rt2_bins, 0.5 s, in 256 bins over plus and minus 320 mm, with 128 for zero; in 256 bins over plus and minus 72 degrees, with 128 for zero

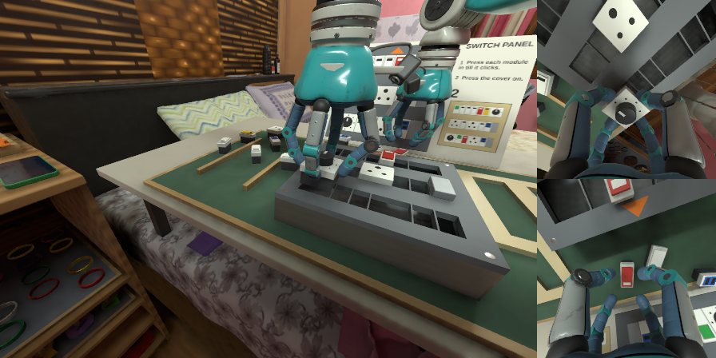R 628 -168 75, 1 0 -100, 98 18 1, 43, tips 0 -28 123, 29 0 123, 0 29 123, -28 0 123. L 404 9 94, 1 0 -100, -29 -96 0, 39, tips 0 26 123, 28 0 122, 0 -26 122, -25 0 122. Camera 165 22 201, 84 21 -50, 24 -97 0

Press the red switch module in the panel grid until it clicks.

0 128 128 128 128 128 128 166 128 128 128 128 128 128 128 128 128 128 128 128 128 128 121 128 128 128 206 128 130 129 131 128 129 128 125 129 125 128 129
